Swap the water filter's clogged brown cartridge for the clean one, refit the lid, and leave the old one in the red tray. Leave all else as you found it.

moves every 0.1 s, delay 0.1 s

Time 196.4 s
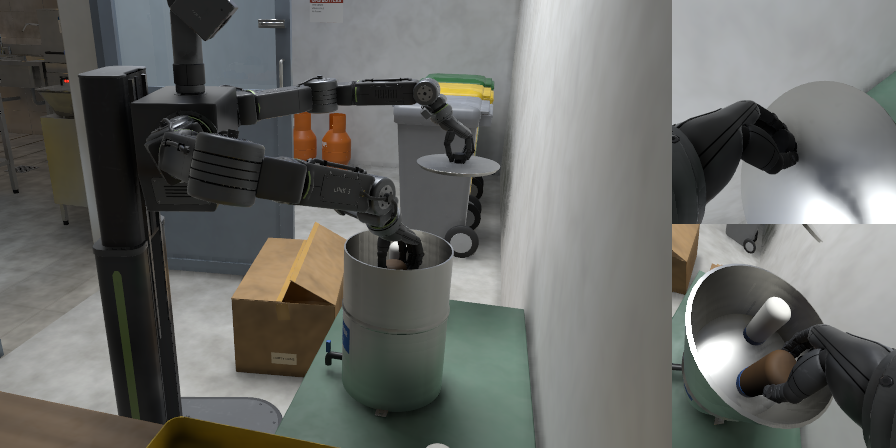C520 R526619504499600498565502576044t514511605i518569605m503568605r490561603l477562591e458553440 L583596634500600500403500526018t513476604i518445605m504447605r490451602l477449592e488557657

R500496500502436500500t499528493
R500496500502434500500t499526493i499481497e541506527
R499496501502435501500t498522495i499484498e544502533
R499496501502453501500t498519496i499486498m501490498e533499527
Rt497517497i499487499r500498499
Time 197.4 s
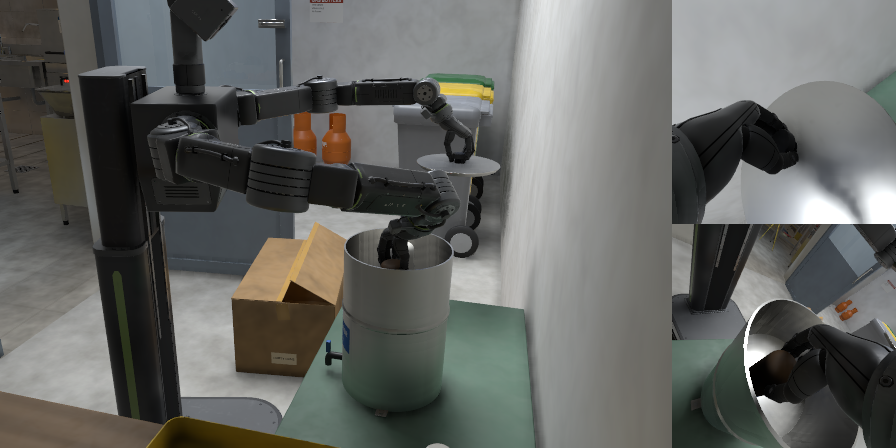C520 R526619504500600500455500589044t513511604i518569606m503568606r489560602l477562591e476558451 L583596633500600500403500526018t513476604i518445605m504447605r490451602l477449592e488557657

Rt499523495i499484497r500498500
Rr500499500
Rt499518497i499487498m501492498
R499495500500503500500t499507500i500495500m500497500
R499494500500507500500t500499500i500501500m500501500r500501500
R499494500501516500500t500499500i500501500m500501500r500502500l500502500
R499494500501526499500t500499500i499502500m500502500r500503500l500503500
R498497499500542500500t500498500i500502500m500502500r500503500l500503500e474497480
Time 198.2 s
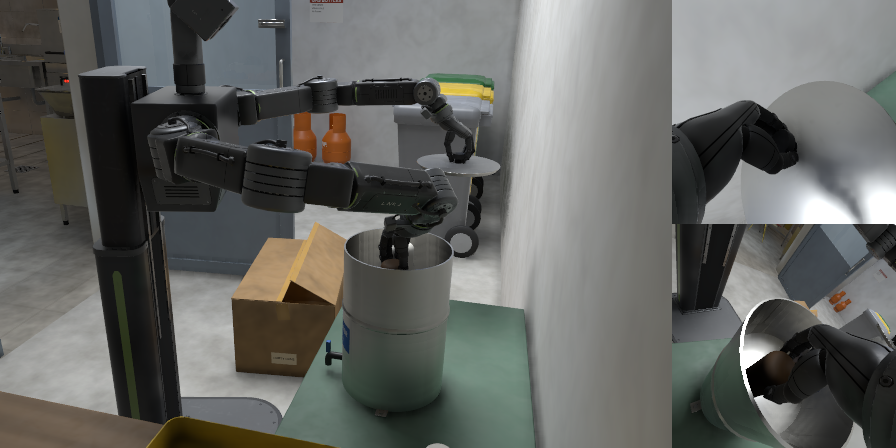C520 R527617504500600500466500594048t513509605i518570606m503569606r489561602l477563591e474557450 L583596634500600500403500526018t513476604i518445605m504447605r490451602l477449592e488557657

R498499499500556500500t501495500i500505500m500505500r500506500l500506500
R498500500500562500500t500496500m500503500r500511500l500510500e465491478
R498499500501563499500i500501500m500502499
R498499501501560499500i500498500m500500499
R498499502501558499500e485501492
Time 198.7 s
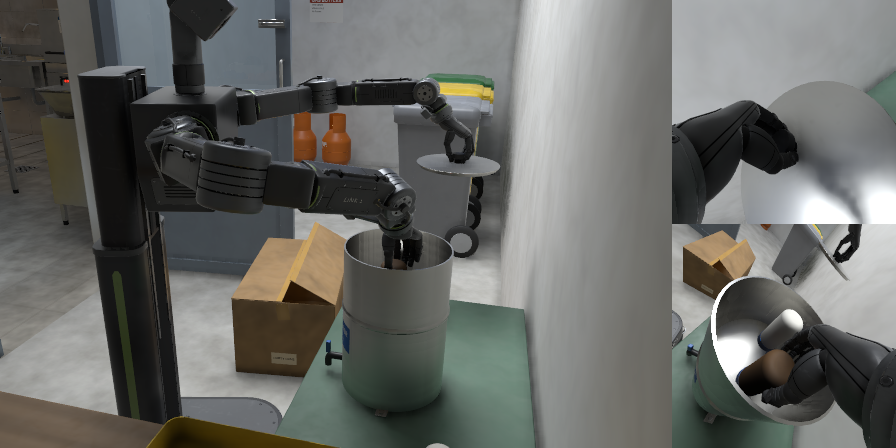C520 R527618503499600498549502587056t513505605i518575606m503573606r489573602l477575591e460555441 L583596633500600500403500526018t513476604i518445605m504447605r490451602l477449592e488557657

R498500502501557499500t500501500e494512496
R499500501501560499500
R500499500500564498500
R501498501500567498500e533498518
R501499501499569498500e548484533
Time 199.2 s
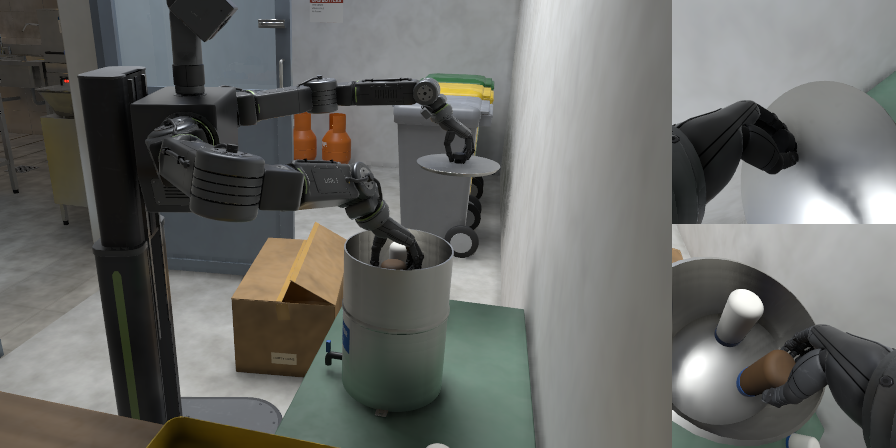C520 R526618504498600500599502514055t513505605i518573606m503573605r489574602l477575591e458557440 L583596633500600500403500526018t513476604i518445605m504447605r490451602l477449592e488557657

R500501502499570499500e557458550
R499501501498570499500e558435569
R499501498497570499500e550429582
R500500496496567499500e539445582
R500499497497548499500e523468557
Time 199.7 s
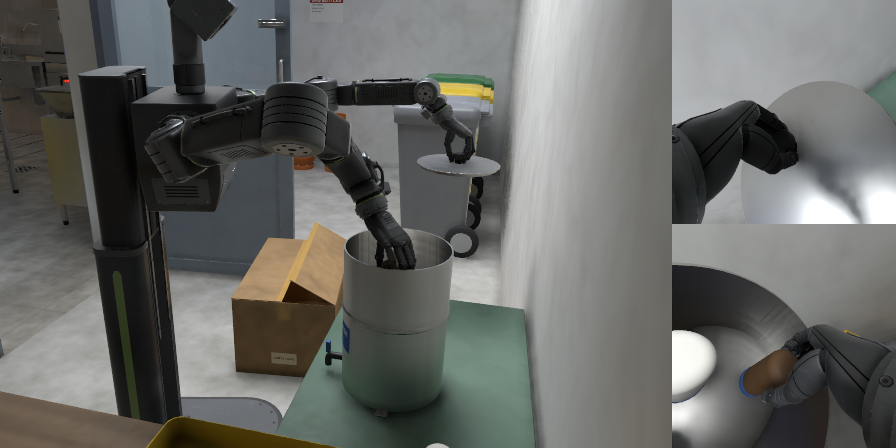C520 R526620505499600502560502420055t513506605i518573606m503573605r489574602l477575591e480539461 L583596634500600500403500526018t513476604i518445605m504447605r490451602l477449592e488557657

hold
hold
hold
hold
hold
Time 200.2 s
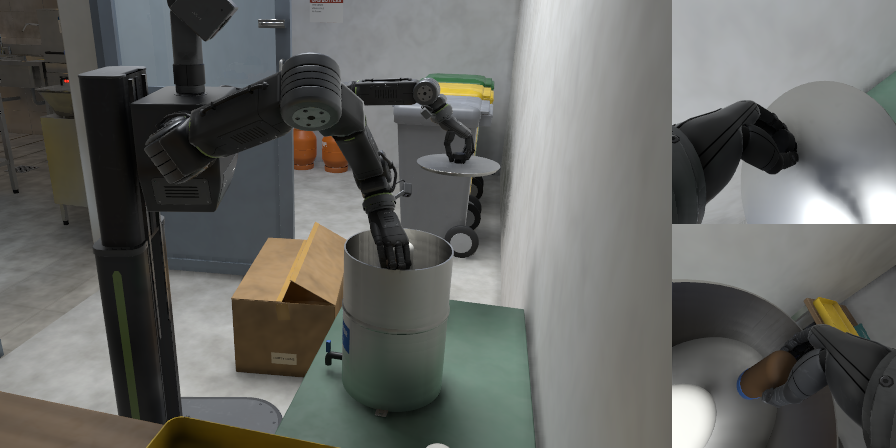C520 R527619504500600501532500405055t513506605i518573606m503573605r489573602l477575591e486530475 L583596634500600500403500526018t513476604i518445605m504447605r490451602l477449592e488557657

R499499499499499500500t500501500i500499500m500497500r500497500l500496500
R499499499499497500500t500504500i500496500m500495500r500495500l500494500e501496506
R499499499500495500500m500495500r500495500l500495500e499492507
R498499499500493500500t500504500i500496500m500495500r500495500l500496500e498491506
R498499500500490500500t500499500i500496500m500496500r500496500
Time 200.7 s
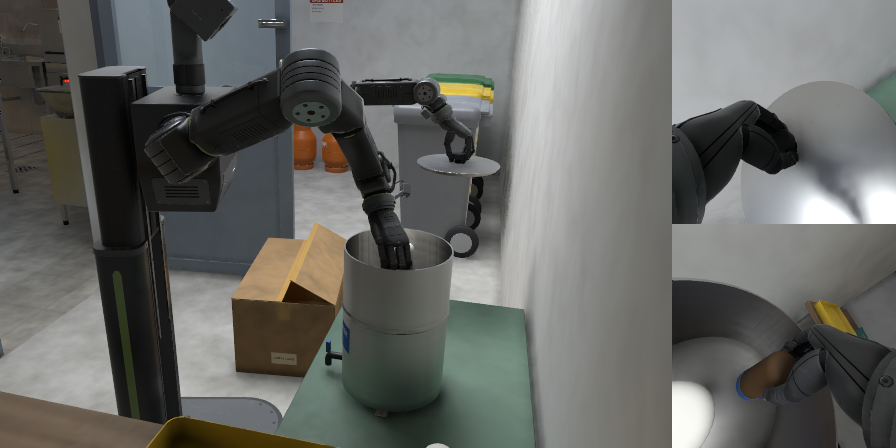C520 R527619504500600500536500407049t513508605i518570606m503569605r489568602l477569592e486529477 L583596634500600500403500526018t513476604i518445605m504447605r490451602l477449592e488557657

R498499499500486500500i500496500m501500500
R499499499500477500500t500508499m500498499r500497500l500497500
R499499500500467500500t501527495i499487498m500493498
R498499500500454500500t503541487i499479495m500488497e480514458
R498499500501443501500t503543485i499477494m501487497e469532436
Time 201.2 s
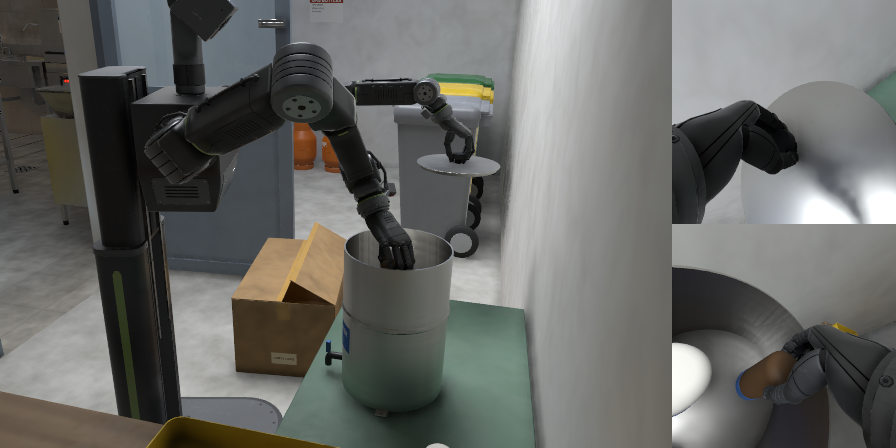C520 R527619504500600499565500424044t514510604i518567606m503567605r489564602l477565592e483527473 L583596634500600499403500526018t513476604i518445605m504447605r490451602l477449592e488557657

R499499499501437500500t503541486i499475494m501485497r500498500l500499500e458548425
R499498498501435500500t502535489i500478495m501485497r500496500l500497500e452555432
R499498498501435499500t501529493i500482497m501488498e451553445
R499498498501435500500t500521496i500486498m501491499e458545461
R499498498501438500500t499515498i499490499m501493499
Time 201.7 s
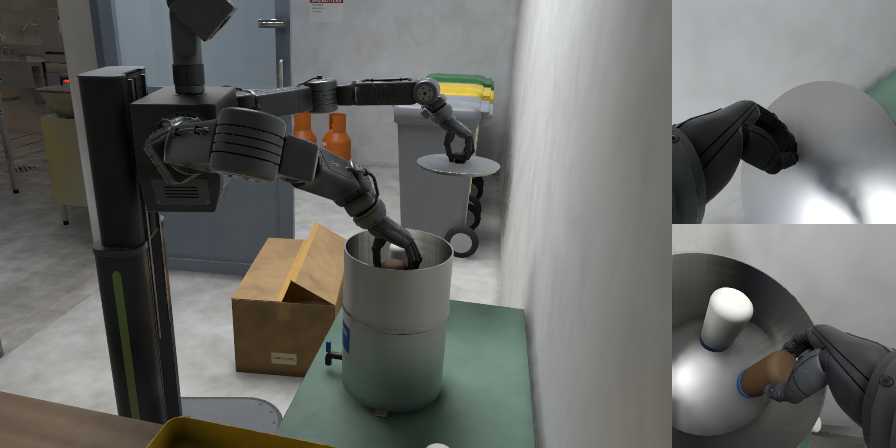C520 R526619504498600499599502511043t514511605i518567605m503567605r489560602l477562592e465545446 L583596633500600500403500526018t513476604i518445605m504447605r490451602l477449592e488557657

R499498498501442499500t499511498i499492499m501494499e486515490
R499498498502445499500t498508499i499493499 Lt501482494m500504499
R500498498502446500500t498509499i499491499m501493499
R500497499502445500500t498516498i499488499m501491499
R500497499502441500500t498524495i499483497m501489498
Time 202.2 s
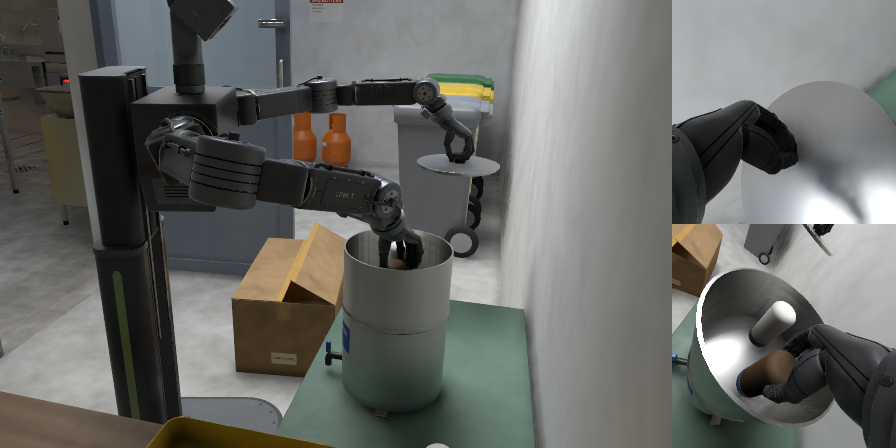C520 R526619504500600498554502584045t514510605i518568605m503568605r489560602l477562592e458553440 L583596634500600500403500526018t512476604i518445605m503446605r490451602l477449592e488557657

R500497500502438500500t498527494i499481497m500488498
R500497500502435501500t498526494e541506528 Lt502484494i500513496
R499496500501441501500t498524495i499482497m501488497
R499496500501461501500t497522495i500484497r500497499
Rt497520496i500485498m501489497 Lt502482494
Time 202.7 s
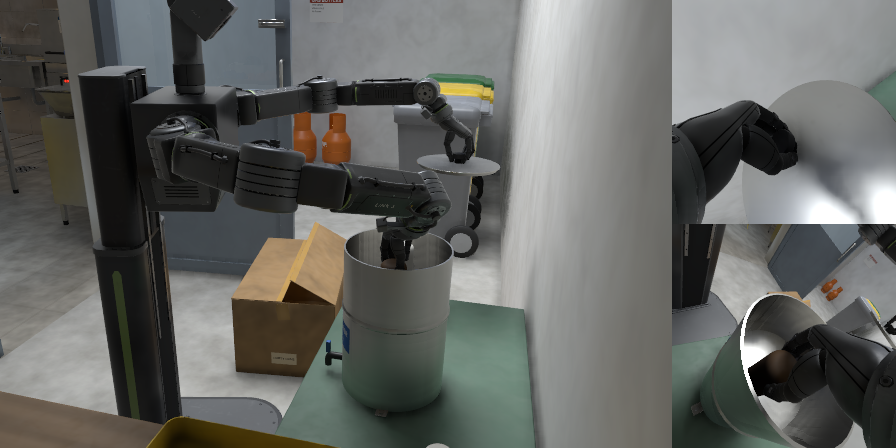C520 R526619504500600499466501594044t514512605i518568606m503568606r489560602l477562592e472557448 L583596634500600500403500526017t512476603i519445605m503447605r490451602l477449592e488557657

R499497500500495500500t497519497
Rt498518497i499486498m501490498r501498500
Rt498517497
Ri499487498r501499500
hold
hold
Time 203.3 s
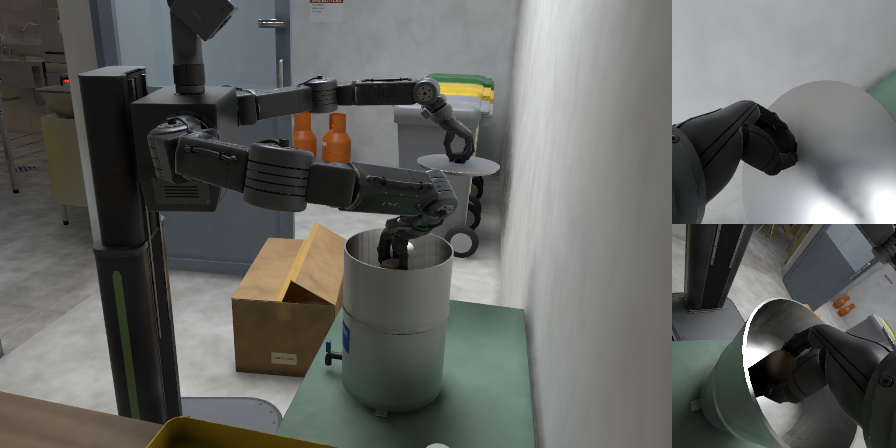C520 R526619504500600499458501591044t513511605i519568606m504568606r490560602l477562592e475557451 L583596634500600500403500526017t512476603i519445605m503447605r490451602l477449592e488557657

R500496500500503500500t499511499i499492499m500494499r500499500
R500495500500508500500t500503500i500498500m500498500r500499500
R500494500501517500500t500499500i500501500m500501500r500501500l500501500 Lt503483495i498513496
R499493499501527500500t500499500i500501500m500501500r500502500l500502500
R499495499500543500500t500498500i500501500m500502500r500503500l500503500e474493481
R498498499500557500500t500498500i500502500m500502500r500503500l500503500e467491478
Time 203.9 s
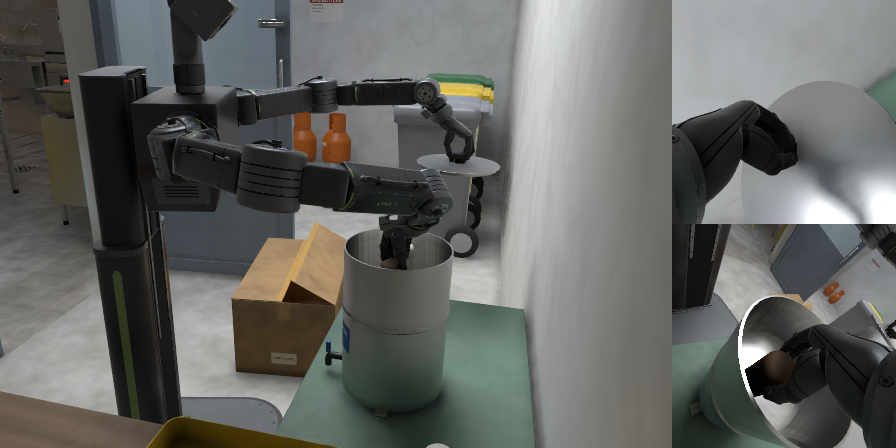C520 R527617504500600500475500597048t513509605i519570606m504569606r490560602l477562592e471557448 L583596634500600500403500526017t512476603i518445605m503447605r490451602l477449592e488557657

R498499500500563500500t500495500i499505500m500505500r500508500l500507500
R498499500501562499500t500496500r500511500l500509500
R498499501502559499500t500498500i499502500m500502500e480496490
R498500502502557499500i499499499m500499499l500503500e486506492
R498500502501557499500e496512497
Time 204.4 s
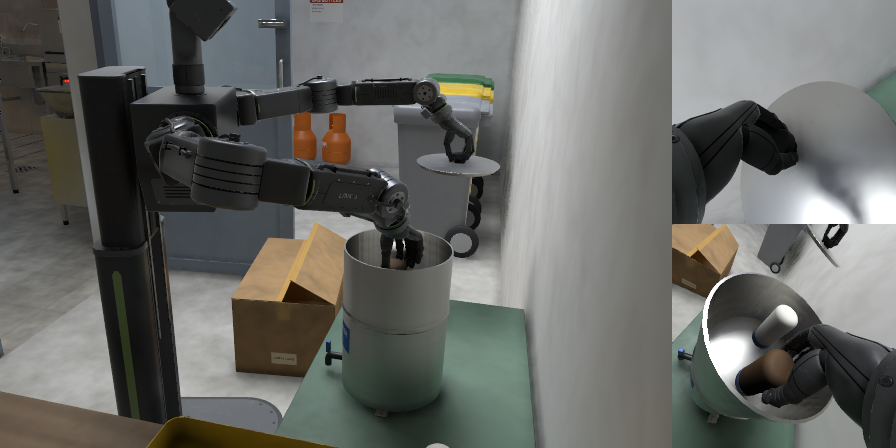C520 R526617503499600498560502580057t513505605i518575606m504574606r490572603l477573592e458553440 L583596633500600500403500526017t512476604i518445605m503447605r490451602l477449592e488557657

R499499501500561499500t500501500i500499500 Le500497498
R500499500500566498500l500501500
R501498501500570498500
R500499502500571498500l500501500e549483534
R500501503499570499500e558454555
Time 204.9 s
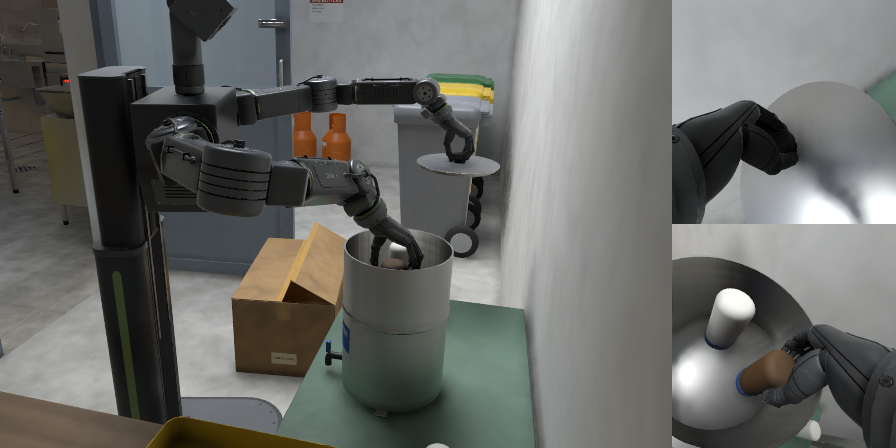C520 R526618504498600500600502498055t513505605i518573605m504573605r490573603l477574592e462555442 L583596633500600500403500526017t512476604i518445605m503447605r490451602l477449592e488556657

R500501501498570499500e556431573
R500501497496571499500e548431585
R499500496496566499500e535448580
R499499497497545499500e521471555
R499498499498523499500
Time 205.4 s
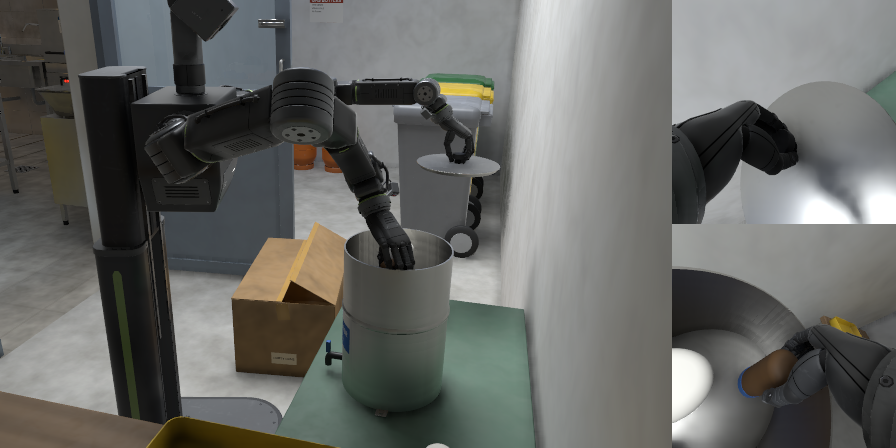C520 R526620504499600501547501412055t513505605i518573605m504573605r490573603l477575592e484533470 L583596634500600500403500526017t512476604i518445605m503447605r490451602l477449592e488556657

hold
hold
hold
hold
R499500499500498500500t500502500i500497500m500497500r500497500l500497500e500498502
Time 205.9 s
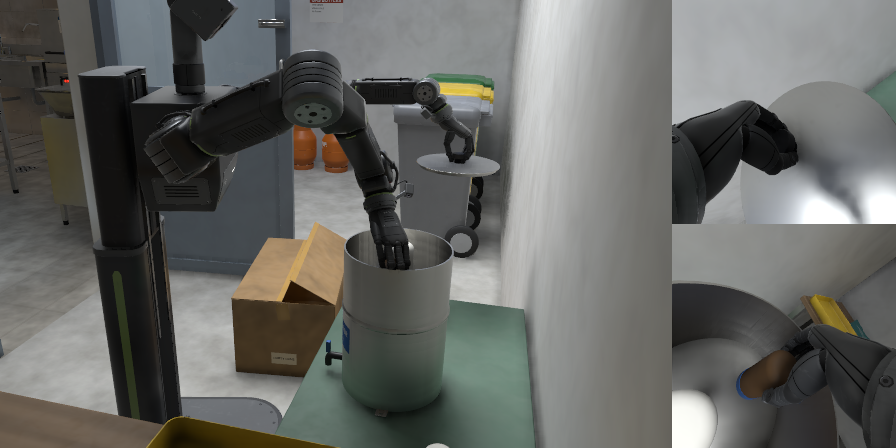C520 R526619504500600500528500404055t513505605i518573605m504573605r490573603l477575592e486529477 L583596634500600500403500526017t512476604i518445605m503447605r490451602l477449592e488556657

R499500499500496500500t500507500i500496500m500495500r500495500l500495500e499495504
R499499499500494500500t500503500i500496500e498493505
R499499500500493500500t500503500i500495500m499495500r500495500l499496500
R499499499500491500500t500498500i500495500m499500500r500496500e497494501
R499499499500486500500t499500500i500499500r500495500l500496500
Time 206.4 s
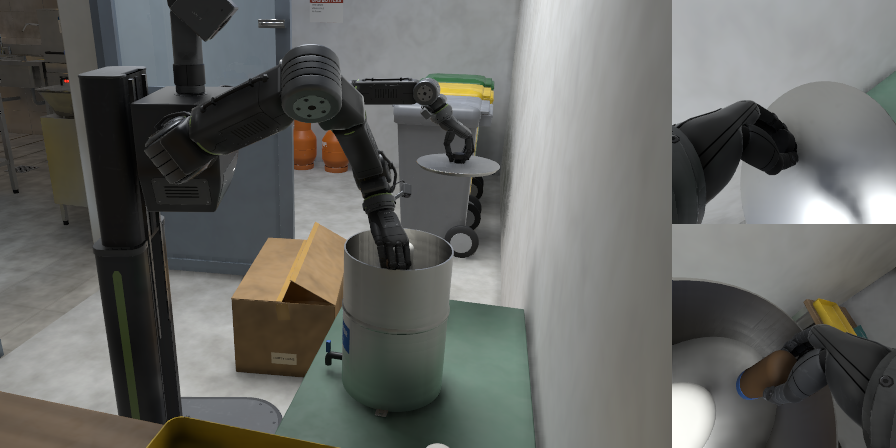C520 R527619504500600500534500406048t513508605i518569606m504568605r490568603l477569592e486527478 L583596634500600500403500526017t512476604i518445605m503447605r490451602l477449592e488556657

R498499499500477500500t500517498i500492499m501496499
R498498500500466500500t502535491i499483497m501490498
R498499499501453500500t504545483i499477494m501487497e480507460
R498499499501442500500t503542485e470524438
R499498499501436500500t502540486i500476494m500485497r500497500l500496500e460542425
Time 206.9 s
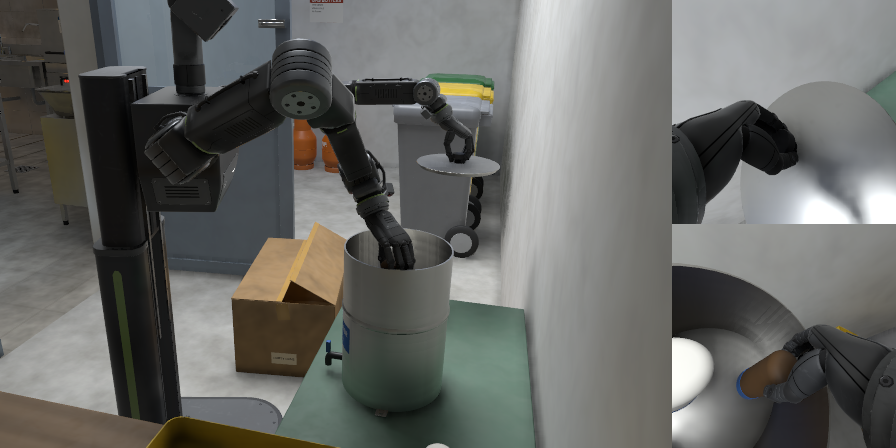C520 R526619505500600500569500428043t514511605i517568605m503568605r490563603l477565592e481526472 L583596634500600499403500526017t512476604i518445605m503447605r490451602l477449592e488556657

R499498498501434500500t501533490i500479496m500487498e452553426 Lm500504498
R499498498501433500500t500525493i500483497m500489498e451554439
R499498498501433500500t499518497i500488499m501492499e457546456
R499498498501437499500t498513498i500490499m501493499e470530474
R499498498502442499500t498510498i500492499m501494499e484521487
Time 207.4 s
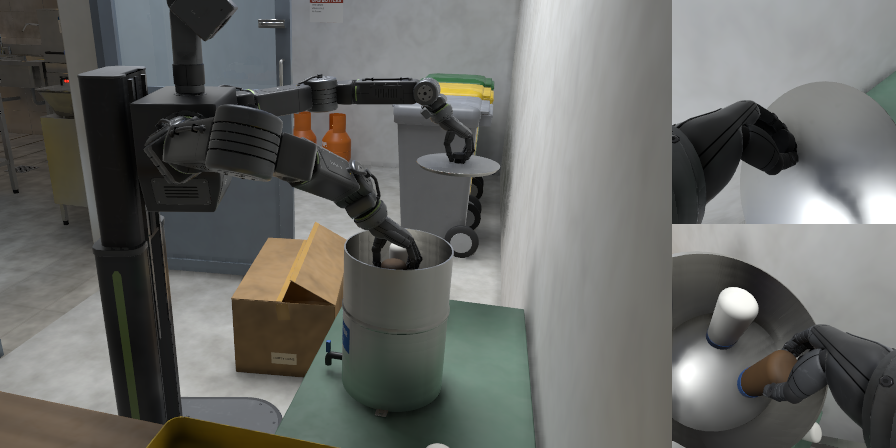C520 R526619505498600499598503520044t514511605i518568605m503568605r490561603l477562592e462546444 L583596633500600500403500526017t512476604i517445605m503447604r490451602l477449592e488556657

R500498498502445499500t497507499i499493499m500495499 Lt502481494i499514496m501504498
R500497498502446500500t498510499i499492499m500494499
R500497498501444500500t498518497i499488499m500492499
R500497499502440500500t499527494i500483498m500489498
R500497500502436500500t499530492i500480497m500488498
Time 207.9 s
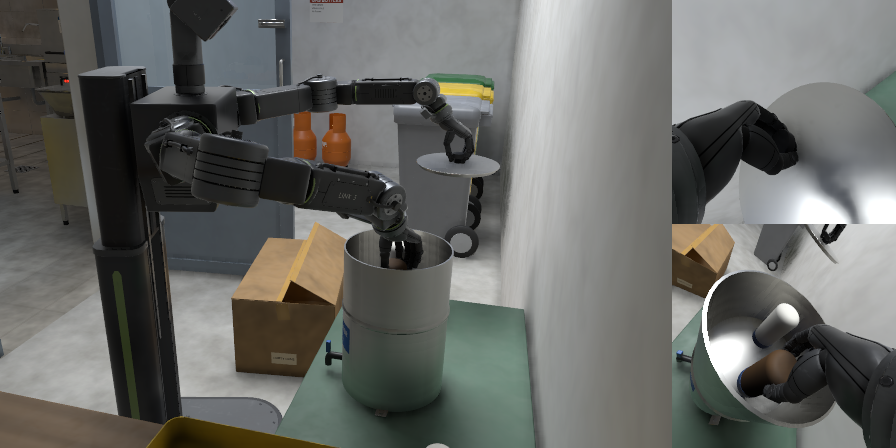C520 R526619504499600498548502588045t514511605i518569605m503568605r490561603l477562592e460553441 L583596634500600500403500526017t512476604i517445605m503447604r490451602l477449592e488556657

R500496500502434500500m500487497r500499499e543508529
R500496500502438501500t498527493e542505532
R500496501502458501500t498525494i499481497m501488497r500495499e530501525
Rt498522495i498484497r500497499
R499496500500494500500t498520496i498486498m501490498r500498500
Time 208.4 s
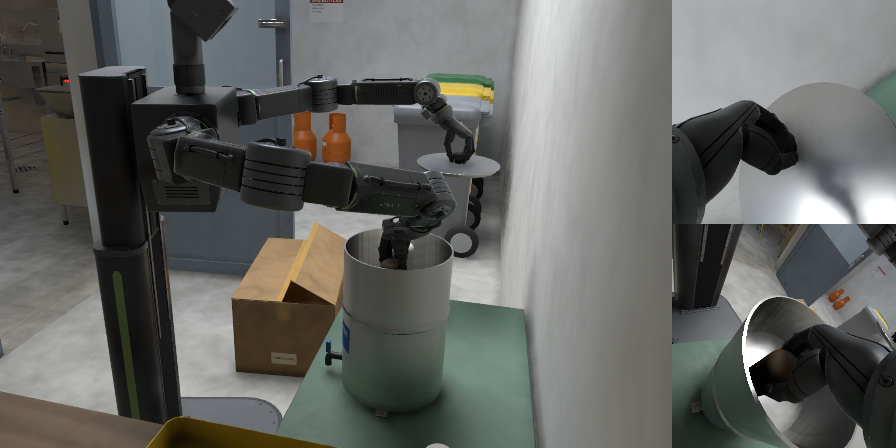C520 R526619504500600500460500592044t514512605i519568606m503568605r490560602l477562592e475557451 L583596633500600500403500526017t512476604i517445605m503447604r490451602l477449592e488556657

R499496500t497518497i499488498
Rt497516497m500491498
Rt497515497
Rt497517497
Rt498520496i499487498r501499500
Rt498524496i499485498m501490498
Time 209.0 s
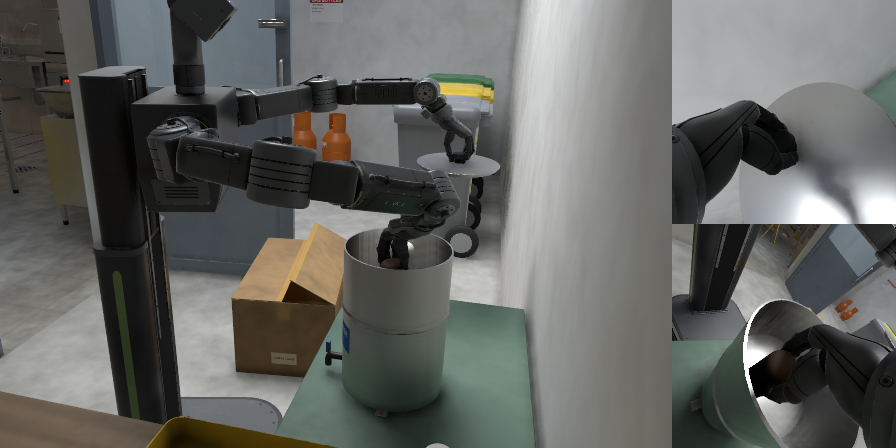C520 R526619504500600500455500589044t513511604i518568605m503568605r490560602l477562592e476556452 L583596633500600500403500526017t512476604i517445605m503447604r490451602l477449592e488556657

Rt499517498i499489499m500492499r500499500
R500495500500504500500t499505500i500497500m500498500
R500495500500509500500t500499500i500501500m500501500r499500500l500501500
R500494500500518499500t500498500i500501500r500501500l500502500
R499494500500529499500t500498500i500502500m500502500r500503500l500503500
R498496499500545499500t500498500i500502500m500503500l500503500e471496478
R498499499500558500500t500495500i500504500m500504500r500507500l500507500e465493476
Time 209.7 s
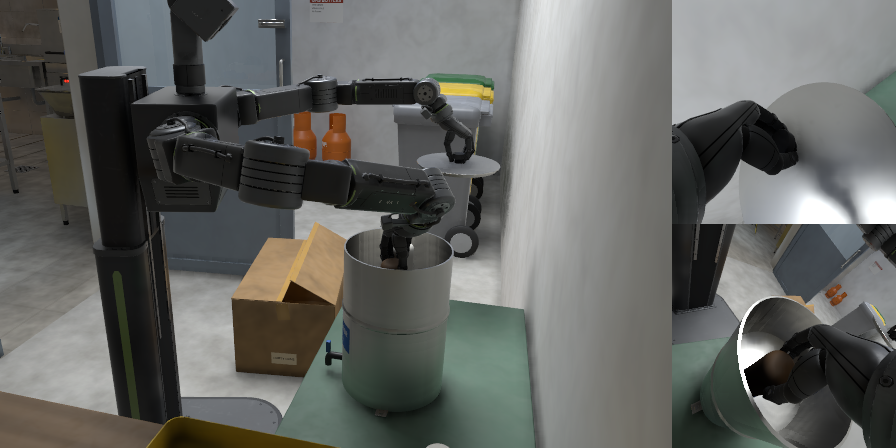C520 R527617504500600499473501596049t513509605i519571606m503570606r489561602l477563592e472556449 L583596634500600500403500526017t512476604i517445605m503447604r490451602l477449592e488556657

R498500499501563500500t500496500i499503500r500511500l500510500
R498500501501563499500t499498500i499501500
R498499502501559499500e479494489
R498499502501556499500l500501500e486504492 Lt501481494
R498499502501556499500l500501500e494515495
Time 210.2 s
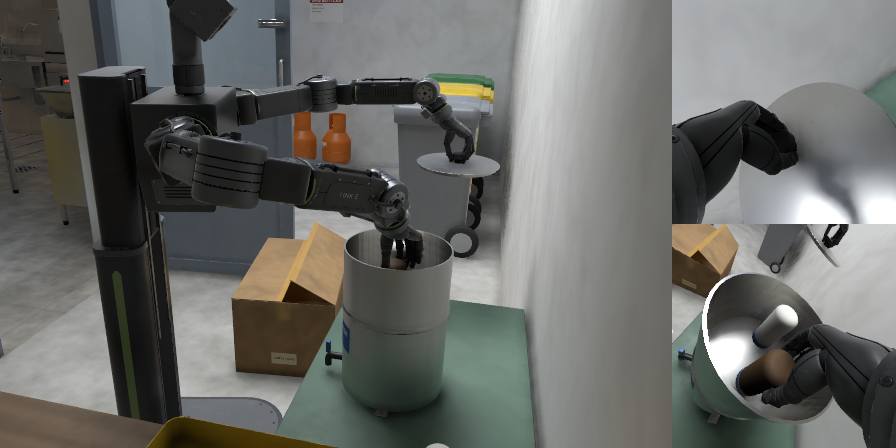C520 R526618504499600498560502580056t513505605i518574606m503573606r489573603l477574592e458552440 L583596633500600500403500526017t512476604i517445605m503447604r490451602l477449592e488556657

R499500501500561498500t500501500
R500499500500567498500
R501499500500570497500
R501500501500571498500e549482534
R500501502499570499500e558451555
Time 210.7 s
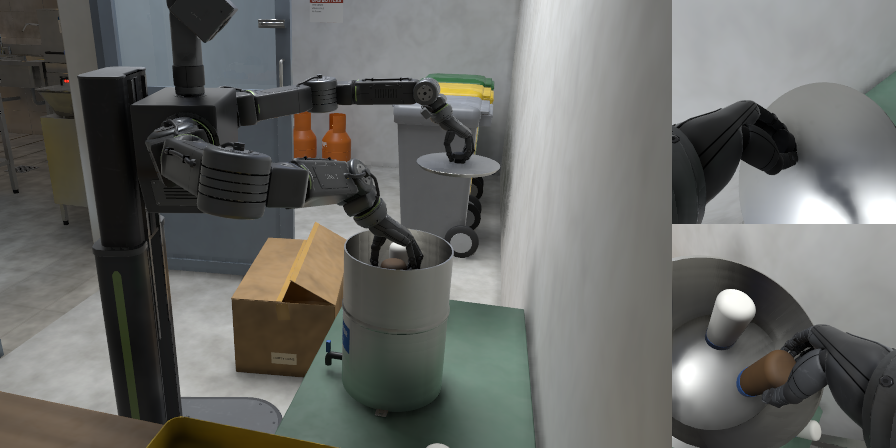C520 R526618504498600500600502498055t513505605i518574606m503573606r489573602l477575592e462556442 L583596633500600500403500526017t512476604i517445605m503447604r490451602l477449592e488557657

R500501500498570500500e557427575
R500501497496571500500e549430586
R500500496496565499500e535449579
R499499498496543499500e521473553
hold
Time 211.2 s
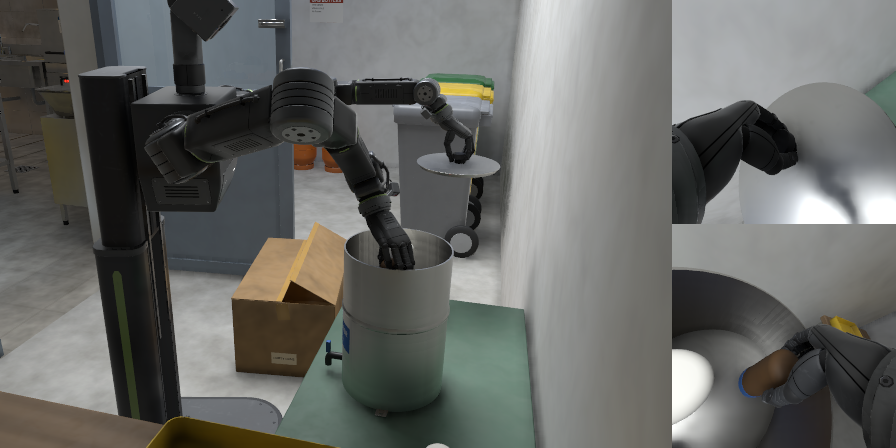C520 R527620505499600502547502412055t513505605i518574606m503573606r489573602l477575592e484533470 L583596634500600500403500526017t512476604i517445605m503447604r490451602l477449592e488556657

R499498498499506500500
hold
hold
hold
R498500500500498500500t500502500i500498500m500496500r500496500l500497500e500497504
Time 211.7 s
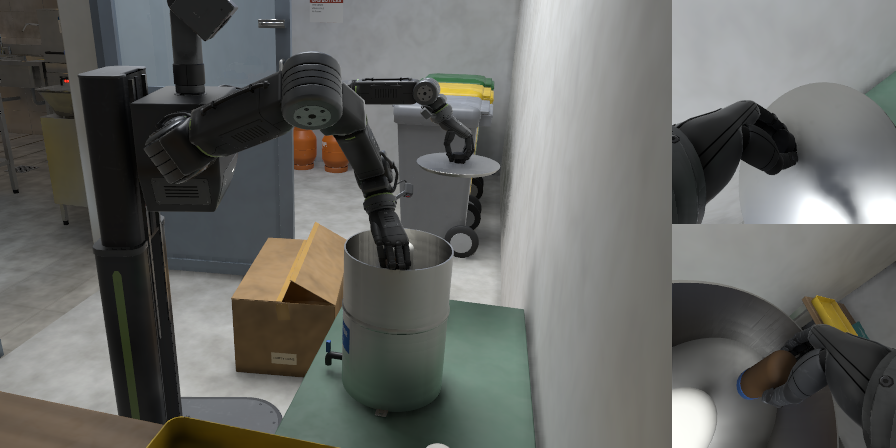C520 R527619504500600500530500405055t513505605i518574606m503573606r489573602l477575592e486530476 L583596634500600500403500526017t512476604i517445605m503447604r490451602l477449592e488556657

R498500499500496500500t500508500i500493500m500495500r500495500l500496500e500495506
R498499499500495500500t500504500i500491500m500495500l500496500e499492507
R499499499500493500500t500503500i500497500m500495500r500495500l500496500e499493505
R499499499500490500500t500506499i500498499m500498499r500496500l500495500
R499499500500486500500t501525495i499489498m500494498
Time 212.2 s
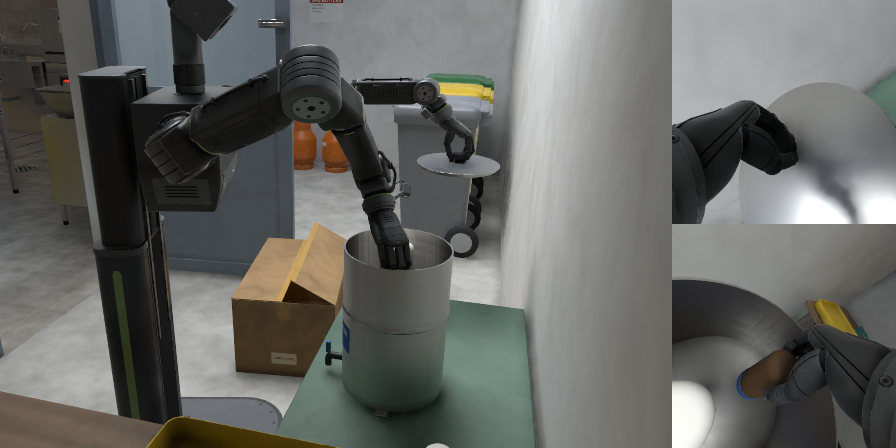C520 R527619504500600500536500407047t513508605i518568606m503568606r489568603l477570592e486527478 L583596634500600500403500526017t512476604i517445605m503447604r490451602l477449592e488556657

R499499499500477500500t503540487i499480496m500490497
R499498499500467500500t503543484i499477495m501487497
R499498498500453500500i500475494m501485496r500498500l500499500e479506462
R499498498501443500500t502537487i500477495m501486497r500496500l500496500e470522442
R499498499501437500500t501531491i500481497m501488498e460540428
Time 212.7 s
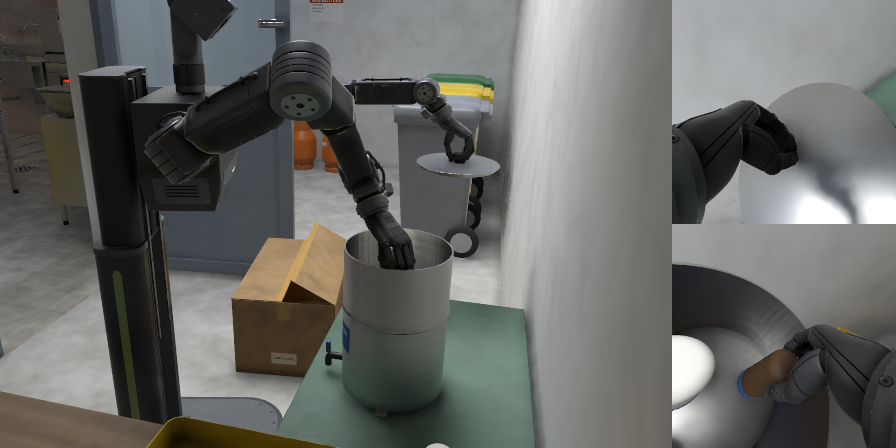C520 R526619505499600500570500429043t513512605i518568605m503568605r489564603l477566592e481526471 L583596634500600499403500526017t512476604i517445605m503447604r490451602l477449592e488556657

R499498499501435500500t500523495i499486498m501490498e453552428
R499498498501435499500t500517497i499489499m501492499e452554440
R499498498501435499500t500512498i499492499m501493499e457547456
R499497498501438499500t499509499i499494500m500494500e469532473
R500497498501442499500t499508499e483523486
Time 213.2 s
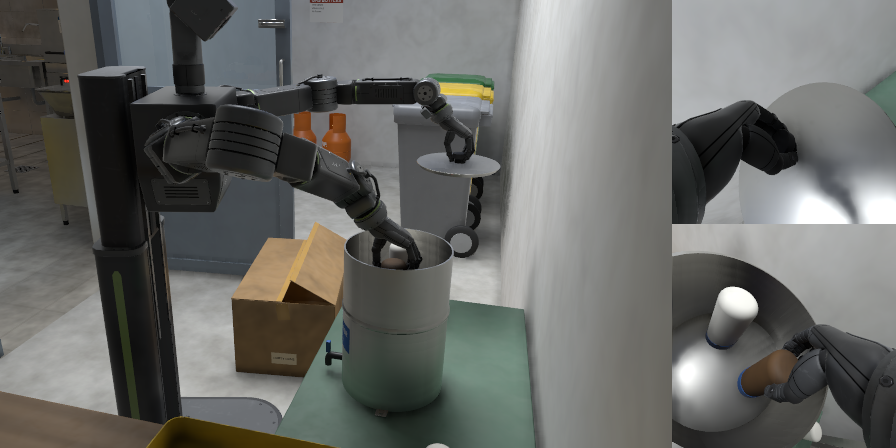C520 R526619504498600499598502519044t513511605i518568605m503568605r489561603l477562592e462546444 L583596633500600500403500526017t512476604i517445605m503447604r490451602l477449592e488556657

R500497499502444499500t499513498i500491499m501493499e494522493
R500497499502444500500t499522496i500487498m501491498e505525499
R500497499502443500500t499528493i499484497m501490497
R500497499502439500500t499527494
R500496500502436500500t499525494m500489498r500499500e535510521
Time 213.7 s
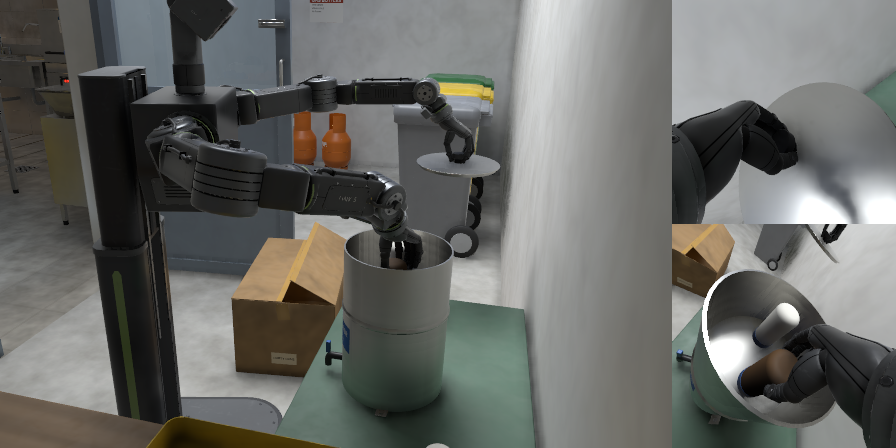C520 R526619504499600498548503588044t514512605i518568605m503568606r489561603l477562592e460556441 L583596634500600500403500526017t512476604i517445605m503447604r490451602l477449592e488556657

R500496501502435501500t498524495e542502529
R500496501502443501500t498522495m501489498e539498530
R500495501502463500500t498521496i500486498
Rt497519497i500487499m501490498
Rt497517497m501491498
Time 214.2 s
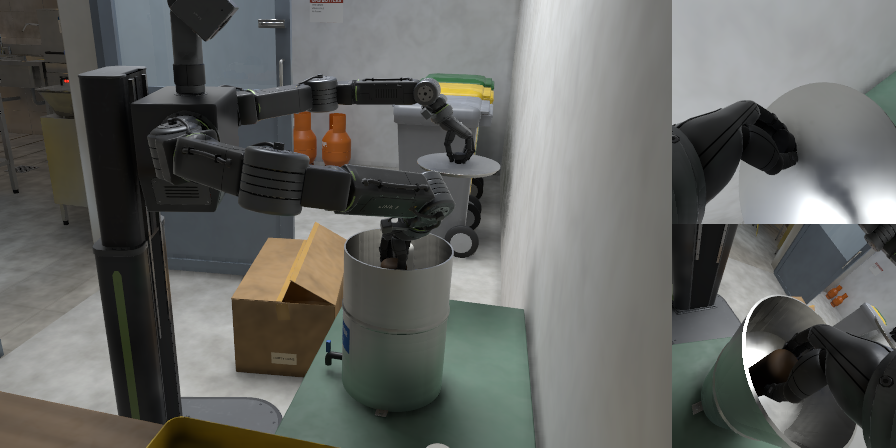C520 R526619504500600500463500593044t514512605i518569605m503568606r489561603l477562592e474558450 L583596633500600500403500526017t512476604i517445605m503447604r490451602l477449592e488556657

Ri499488499
hold
Ri499488498
hold
Rt498519496i499487498
hold
R499496501500501500500t498512498i499492499m500494499 Li500515495
R499495501500504500500t500502500i500499500m500499500
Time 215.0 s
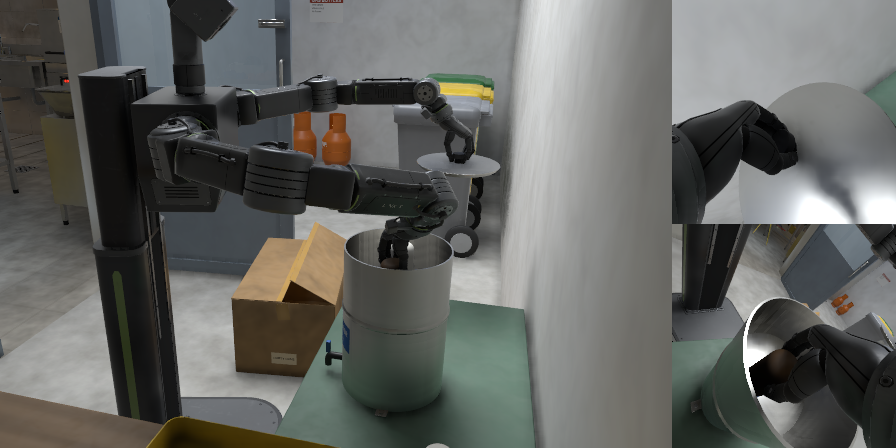C520 R526619504500600500460500591044t513511605i519568606m504568606r489561603l477562592e475558451 L583596633500600500403500526017t512476604i517445605m503447604r490451602l477449592e488556657

R499494500500510500500t500499500i500501500m500501500r500501500l500501500
R500493500500520500500t500499500i500502500m500502500r500502500l500502500
R499495500500531500500t500499500i500502500m500502500r500503500l500503500
R499497500500544500500t500498500i500502500m500503500r500504500l500503500
R498499499500555500500t500494500i500505500m500504500r500508500l500508500e468492479
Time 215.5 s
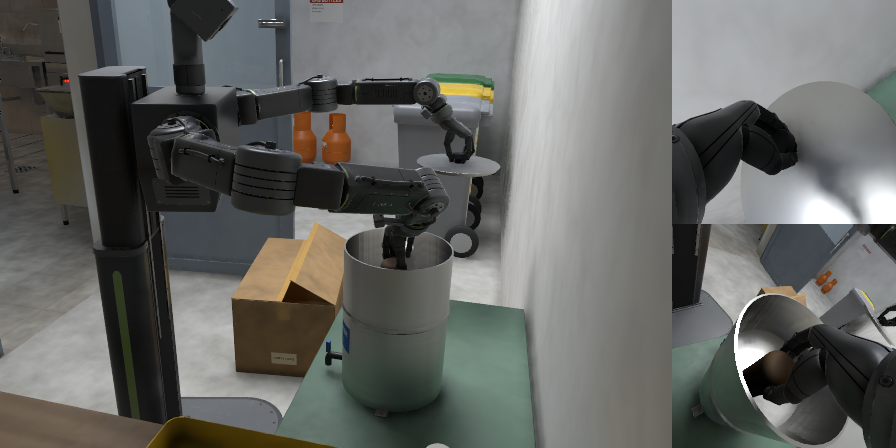C520 R527617504500600499487501599050t513508605i519571606m504570606r489563603l477565592e471557447 L583596634500600500403500526017t511476604i518445605m504447604r490451602l477449592e488556657

R498500499500561499500t500496500i499503500r500511500l500510500
R498500500501562499500t500498500i499500500m500501499r500508499
R497500502501560499500e481497490
R497499502501558499500t500501500e489505494
R499499502500559498500
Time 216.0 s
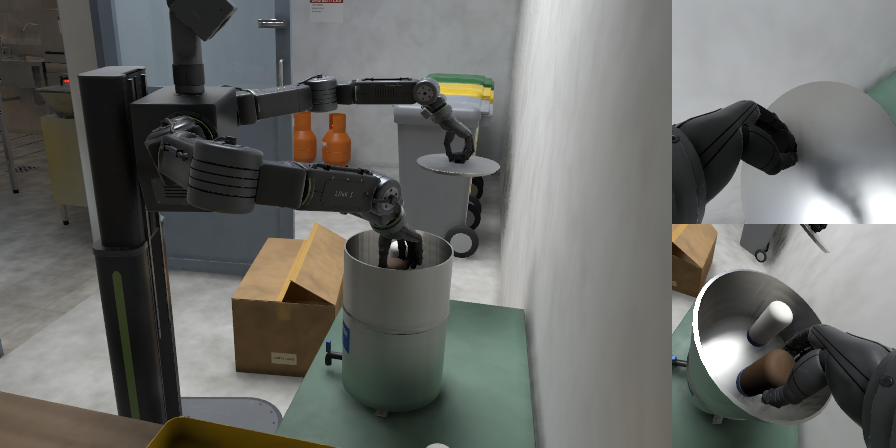C520 R526618504498600499570502571056t513505605i518573606m504573605r489574602l477575592e458554440 L583596634500600500403500526017t511476604i518445605m504447604r490451602l477449592e488556657

R500499501500561498500
R501498501500563497500
R500499500500564498500e537494523 Lt503481494
R500499501499563498500e546481533
R500500502499563499500e552459548
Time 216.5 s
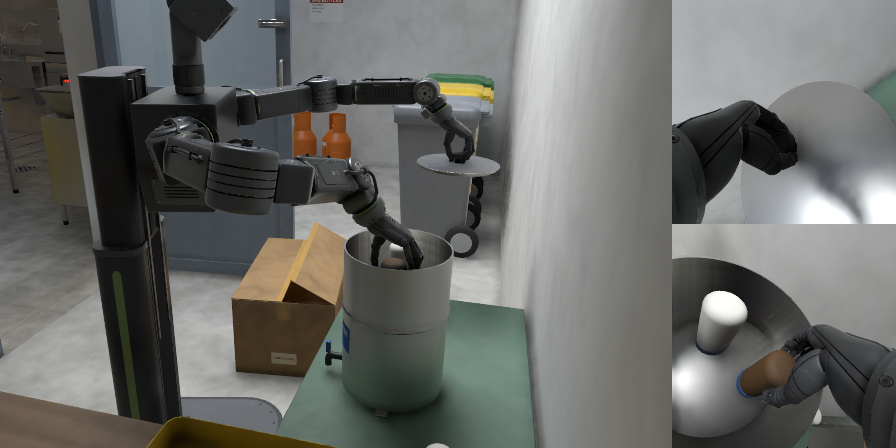C520 R526618504498600501599502484055t513505605i518573606m504573605r489574602l477575592e463555443 L583596633500600500403500526017t512476604i518445605m504447604r490451602l477449592e488556657

R500501501498563499500e552439566
R500500498497564500500e545435577
R499500496496564500500e536447578
R499500497497559500500e527466568
R499500499498540499500
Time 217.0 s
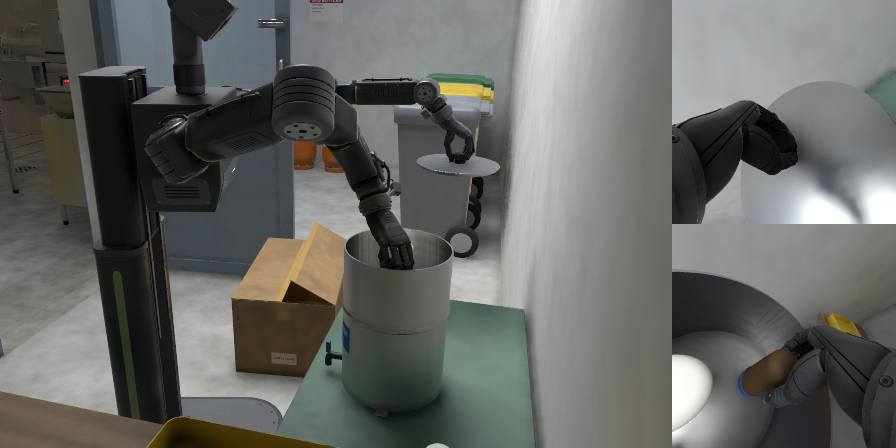C520 R526619504499600501543501410055t513505605i518573606m504573605r489574602l477575592e483534468 L583596634500600500403500526017t512476604i518445605m504447604r490451602l477449592e488556657

hold
hold
hold
Lt504480494m500504499
hold
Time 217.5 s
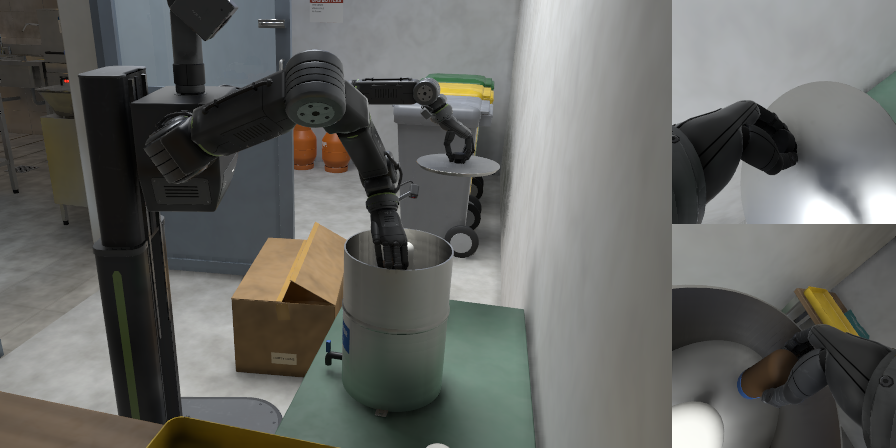C520 R526619504500600500519500402055t513505605i518573606m504573605r489574602l477575592e487530479 L583596634500600500403500526017t512476604i518445605m504447604r490451602l477449592e488556657

R499499499
hold
Lt502482494i499514495
Rt500502500i500498500m500497500r500496500l500497500e501499504 Lt502484495i499514496m500503499
R499499499500499500500t500504500i500496500m500495500r500494500l500496500
R499499499500497500500m500495500l499496500e500494507
